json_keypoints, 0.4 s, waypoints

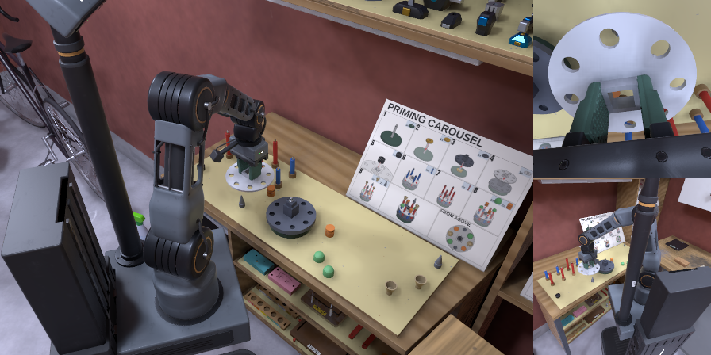R 281 301 121, -1 0 -100, -52 85 0, 31. Base. Camera 79 -675 922, 19 74 -64, 97 -26 -2
{"arm": {"points": [282.2, 301.4, 241.2, 294.1, 279.0, 121.2, 267.3, 322.7, 121.3]}, "base": [0.0, 0.0, 0.000]}

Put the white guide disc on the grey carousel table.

{"arm": {"points": [360.9, 186.1, 268.0, 369.3, 169.2, 148.0, 349.8, 201.7, 148.0]}}
